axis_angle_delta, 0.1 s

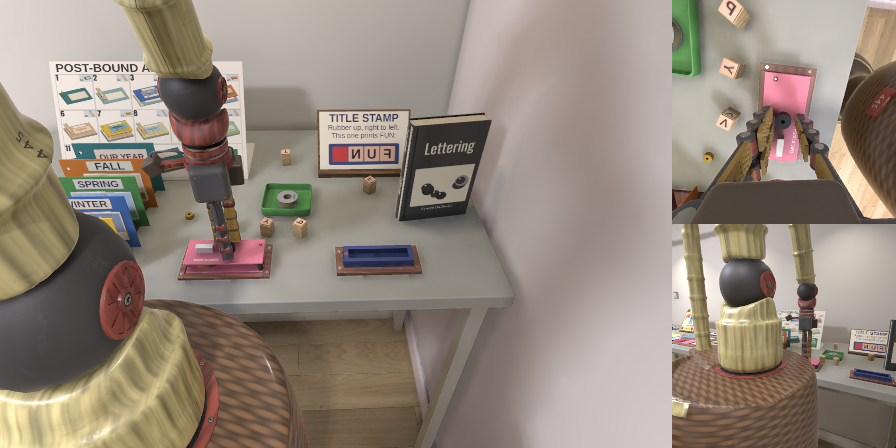R 363 92 54, 1 0 -100, -87 -50 -1, 30. Base. Camera -81 -252 567, 71 23 -66, 32 -95 2

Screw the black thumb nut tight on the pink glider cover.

position: 0.1 0.0 0.1; rotation: -0.01 0.01 1.00 8.5; gripper: 1.5
base: 0.0 0.0 0.0
